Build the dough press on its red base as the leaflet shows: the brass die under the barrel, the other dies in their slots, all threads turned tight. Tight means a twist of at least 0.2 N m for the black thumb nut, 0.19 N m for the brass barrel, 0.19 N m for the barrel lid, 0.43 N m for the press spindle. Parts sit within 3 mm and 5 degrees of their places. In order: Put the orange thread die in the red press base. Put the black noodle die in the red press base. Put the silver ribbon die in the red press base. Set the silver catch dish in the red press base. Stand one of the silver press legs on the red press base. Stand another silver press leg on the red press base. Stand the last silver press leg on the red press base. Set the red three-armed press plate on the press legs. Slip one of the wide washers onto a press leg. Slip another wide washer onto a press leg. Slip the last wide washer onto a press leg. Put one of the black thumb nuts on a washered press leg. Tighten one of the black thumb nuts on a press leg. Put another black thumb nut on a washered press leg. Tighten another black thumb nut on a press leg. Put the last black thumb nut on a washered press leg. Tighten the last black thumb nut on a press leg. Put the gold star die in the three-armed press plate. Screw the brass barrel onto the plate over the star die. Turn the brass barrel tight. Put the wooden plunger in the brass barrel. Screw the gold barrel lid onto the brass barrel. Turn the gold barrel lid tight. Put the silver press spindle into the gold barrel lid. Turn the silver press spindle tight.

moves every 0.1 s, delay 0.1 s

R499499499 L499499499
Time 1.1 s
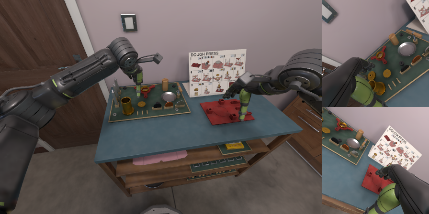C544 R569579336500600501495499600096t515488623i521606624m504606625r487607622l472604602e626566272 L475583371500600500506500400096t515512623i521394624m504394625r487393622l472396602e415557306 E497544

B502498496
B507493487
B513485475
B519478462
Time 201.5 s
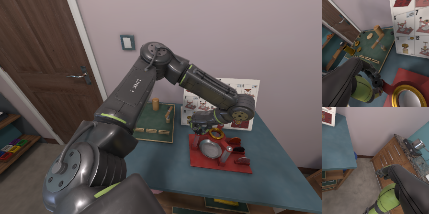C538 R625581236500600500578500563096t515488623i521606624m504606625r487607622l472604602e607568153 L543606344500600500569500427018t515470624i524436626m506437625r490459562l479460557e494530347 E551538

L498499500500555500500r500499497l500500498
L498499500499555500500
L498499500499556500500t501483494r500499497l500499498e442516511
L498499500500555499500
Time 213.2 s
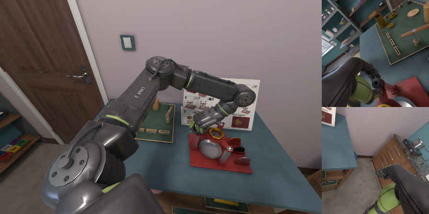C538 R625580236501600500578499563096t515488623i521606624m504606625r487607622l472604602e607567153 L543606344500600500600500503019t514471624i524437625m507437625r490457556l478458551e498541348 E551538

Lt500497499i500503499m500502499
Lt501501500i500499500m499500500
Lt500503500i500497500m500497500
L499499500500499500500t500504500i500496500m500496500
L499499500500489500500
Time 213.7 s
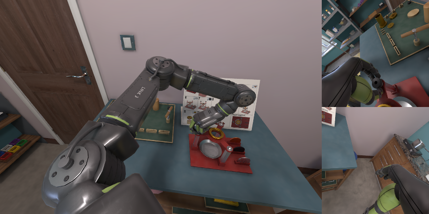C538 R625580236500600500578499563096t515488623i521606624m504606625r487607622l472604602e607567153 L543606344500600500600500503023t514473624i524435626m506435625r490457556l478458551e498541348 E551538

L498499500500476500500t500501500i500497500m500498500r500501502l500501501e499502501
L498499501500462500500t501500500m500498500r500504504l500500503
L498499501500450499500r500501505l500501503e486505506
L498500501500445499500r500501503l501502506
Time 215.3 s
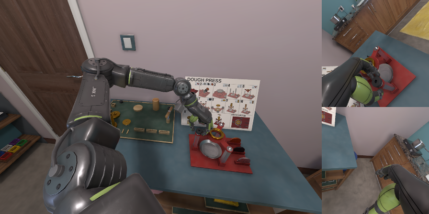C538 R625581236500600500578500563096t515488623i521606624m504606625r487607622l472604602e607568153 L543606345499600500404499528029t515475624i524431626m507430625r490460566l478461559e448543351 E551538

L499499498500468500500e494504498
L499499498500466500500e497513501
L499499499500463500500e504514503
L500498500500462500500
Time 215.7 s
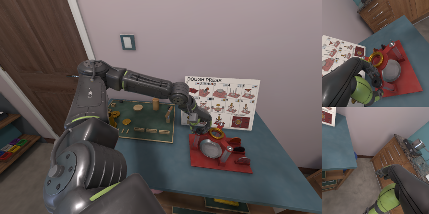C538 R625580236501600500578499563096t515488623i521606624m504606625r487607622l472604602e607568153 L542606344499600500403499477029t515475624i524431626m507430625r490460566l478461559e444544350 E551538

L500499499500460500500
L501498499501455500500
L501499499500450500500
L501500499500446500500
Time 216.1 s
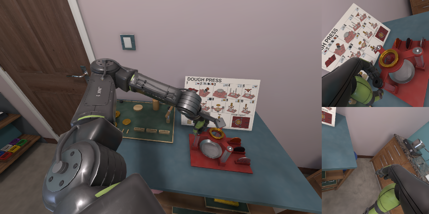C538 R625580236501600500578499563096t515488623i521606624m504606625r487607622l472604602e608568153 L543606344500600500436499423029t515475624i524431626m507430625r490460566l478461559e454544353 E551538

L500500499500444501500
L500499499500443501500e560493496
L499499499500443501500e554487491
L499500499500443502500e550481486
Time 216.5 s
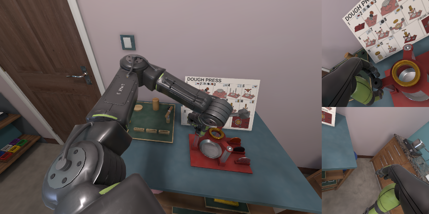C538 R625580236501600500578499563096t515488623i521606624m504606625r487607622l472604602e607568153 L543606344501600499515499401029t515475624i524431626m507430625r490460566l478461559e477541353 E551538

L499499499500446502500e542478483
L499498500500454501500e530484486
L499499500500466500500e519489490
L498499500500482500500
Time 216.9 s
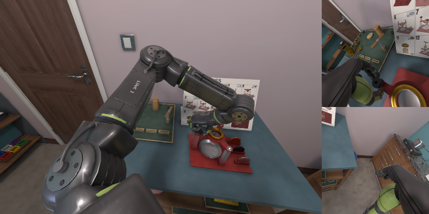C538 R625581236500600500578499563096t515488623i521606624m504606625r487607622l472604602e607568153 L543606344500600500578500438029t515475624i524431626m507430625r490460566l478461559e494533348 E551538

hold
hold
hold
Lt500496501i500506500m500504501
hold
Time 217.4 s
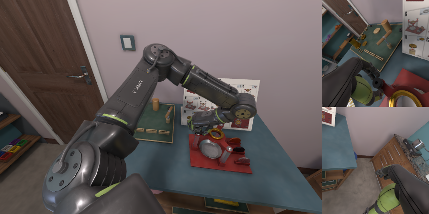C538 R625581236501600500578499563096t515488623i521606624m504606625r487607622l472604602e607568152 L543606344500600500584500445029t515475624i524431626m507430625r490460566l478461559e497532346 E551538

Lt500496500i500506500m500505500
Lt500494500i499501500m500506500
Lt500495499i499503499m500502499
L499499500500502500500t501490497i499506498m499504498r500500498l501500498
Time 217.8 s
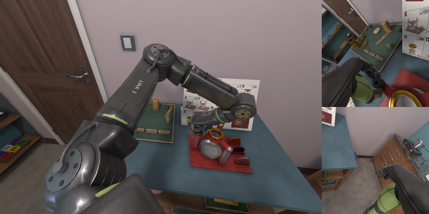C538 R625581236500600500578499563096t515488623i521606624m504606625r487607622l472604602e607568153 L543606344500600500584500445021t515472625i524436626m507435626r490460566l478461559e497532346 E551538

L499500500500512500500t501487496i499508498m499505497r500500497
L499499500500525500500i499507498l501500497
L498499500500539500500i499508498m500506498r500500497e482491503
L498499500500551499500r500500497l500500498
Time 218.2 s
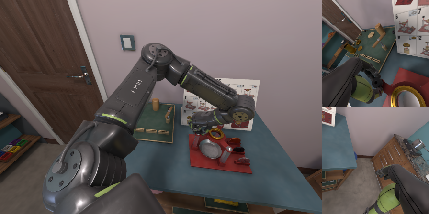C538 R625581236500600500578500563096t515488623i521606624m504606625r487607622l472604602e607568153 L543606344499600500572500430019t515470624i524436626m506436625r490460563l479461557e495531347 E551538

L498499500500556499500t501487496l500500498
L498499500499557500500t501485496i499509498m500507498r500500497l500499498e451508512
L498499500500557500500t501483495i498509497m500508497l500499498
L498499500500557500500i498510497r500499497l500499498
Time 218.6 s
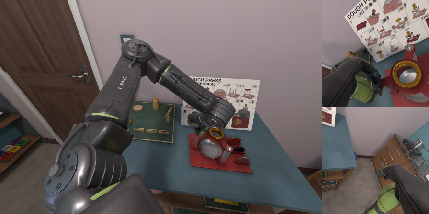C538 R625580236500600500578499563096t515488623i521606624m504606625r487607622l472604602e607567153 L543606344500600499498499400019t515470624i524437626m506436625r490460560l479460554e478530350 E551538

L498499500500554500500l500499498
L498499500500551499500l500499498
L498499500500545499500r499499499e459513495
L498499500499539499500
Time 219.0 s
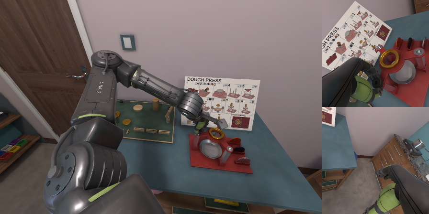C538 R625580236500600500578499563096t515488623i521606624m504606625r487607622l472604602e607567153 L543606344499600500425500434018t515470624i524437626m506436625r490459557l478459552e454538352 E551538

L499499500499536500500
L499499501499535500500t500483495r500498499
L499499501499534500500e494514501
L499499501499533500500e498519503
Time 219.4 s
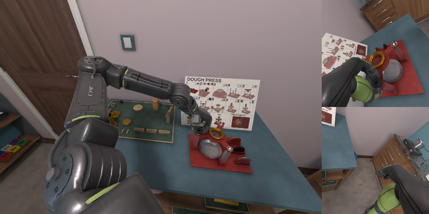C538 R625580236500600500578499563096t515488623i521606624m504606625r487607622l472604602e607568153 L543606344499600500401499486018t515470624i524437626m506436625r490458556l478458551e445541350 E551538

L499499501499533500500e506520505
L499499500499537500500
L499499500499541500500
L499500500500545500500
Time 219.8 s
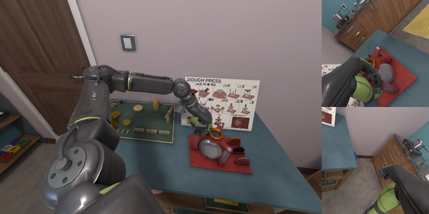C538 R625581236501600500578499563096t515488623i521606624m504606625r487607622l472604602e607568152 L543607345500600500407500538018t515470624i524437626m506436625r490457556l478458551e447549352 E551538

L499500500500551501500
L499500500499556501500
L499500500499557501500
L499499499499551501500e548499499
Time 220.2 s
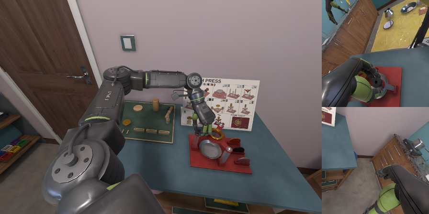C538 R625581236501600500578499563096t515488623i521606624m504606625r487607622l472604602e607568152 L543607345500600501458500591018t516470624i524436626m506437625r490457556l478458551e463552355 E551538

L498499499500538501500t497484495
L497499500500528500500i499512496m500504498
L497499500500524500500
L497499500501518500500
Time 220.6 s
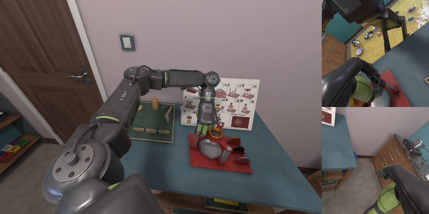C538 R625580236500600500578499563096t515488623i521606624m504606625r487607622l472604602e606567153 L543606344500600499518500598017t517470624i524436626m506439624r490457556l478458551e479551354 E551538

L497499500501509501500
L498499501500503501500
Lt495484495m501503499
hold
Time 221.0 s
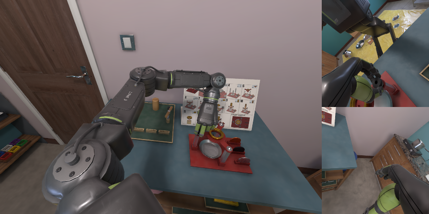C538 R625580236501600500578499563096t515488623i521606624m504606625r487607622l472604602e607567152 L543606344500600500534501594016t517469624i525436625m505439624r490457556l478458551e483551354 E551538

Lt496476491i497515495m501507497
Lt498468486i496519493m500512495
L497499500501504500500i496520493
L497499500501513500500
L498499500500519500500t497468486
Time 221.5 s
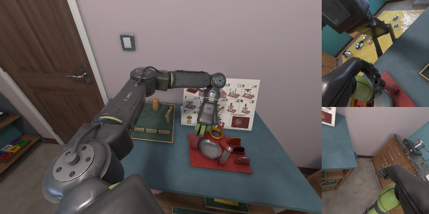C538 R625580236500600500578499563096t515488623i521606624m504606625r487607622l472604602e607567153 L543606344500600500536500593015t517468624i525437626m505439624r490457556l478458551e484551354 E551538

L498499500500521500500t497468485i496520492e515495496
L498499500500522500500
L497499500500522500500e514494496
L497499500501518500500t494468485e510491496
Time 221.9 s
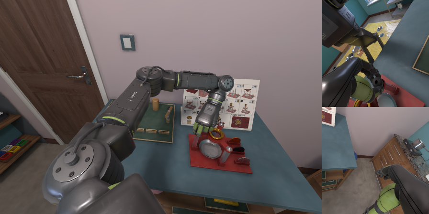C538 R625581236500600500578499563096t515488623i521606624m504606625r487607622l472604602e607567153 L543606344500600499563501578015t518468624i525436626m505440624r490457556l478458551e490550352 E551538

L497499501501510500500
L497499501
Lt491468485m501509496
hold
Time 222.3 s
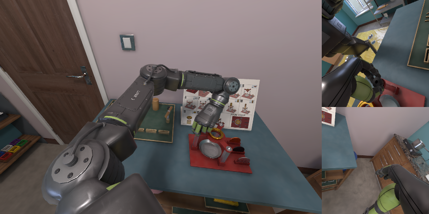C538 R625581236500600500578499563096t515488623i521606624m504606625r487607622l472604602e606567153 L543606344499600499574501567014t520468624i525436626m505441624r490457556l478458551e492548351 E551538

L497499501501504499500
L497499501501513499500e506496498
L497499501500520500500t490468485e510488495
L498499501500522500500
